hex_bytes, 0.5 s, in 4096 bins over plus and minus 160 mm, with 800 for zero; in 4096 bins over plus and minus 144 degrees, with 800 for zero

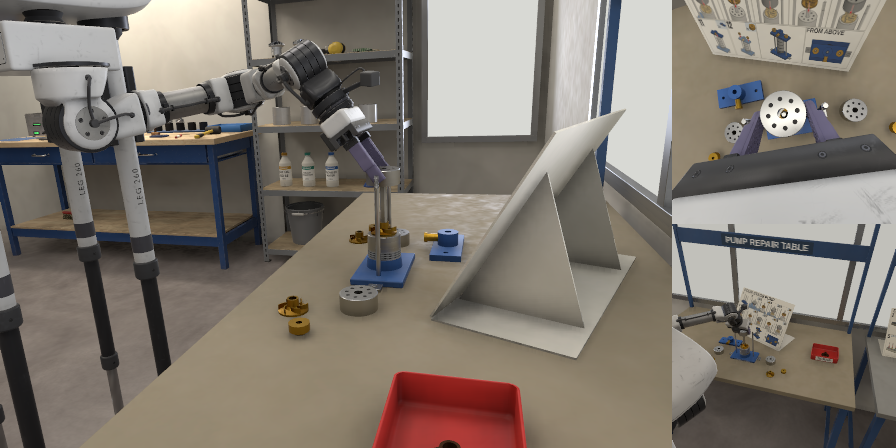R 70 143 840, 55 82 -17, -28 -1 -96, 57. Base. Camera 322, -1 26 96, 100 5 0

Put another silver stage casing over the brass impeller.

6767FAA29800800800904800800800
